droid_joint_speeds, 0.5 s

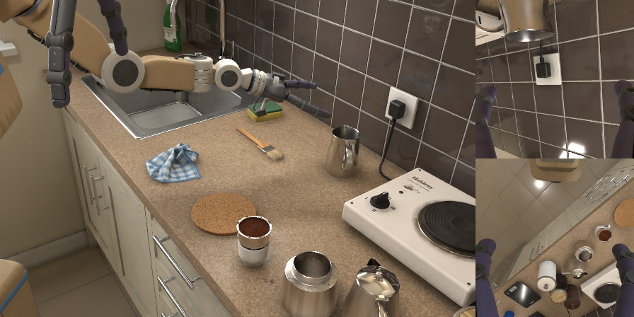R joints 149 -16 -122 70 -62 69 87, 347 -4 500, 0 0 -100, 0 100 0, 126, tips 0 -74 146, 0 74 147. L joints 29 23 43 47 -28 -13 -102, 581 640 188, 91 28 -30, -27 96 6, 126, tips 0 74 146, 0 -74 147. Torso joints 737. Camera 604 -466 699, -17 83 -53, 98 20 1

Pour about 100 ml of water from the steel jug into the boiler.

[0.00, 0.01, 0.01, 0.01, 0.00, -0.01, 0.00, 0.00, 0.000, 0.000, 0.000, 0.000, 0.000, 0.000, 0.33, 0.33, -0.19, -0.73, -0.31, 0.10, -0.09, 0.00, 0.000, 0.000, 0.000, 0.000, 0.000, 0.000, 0.000]
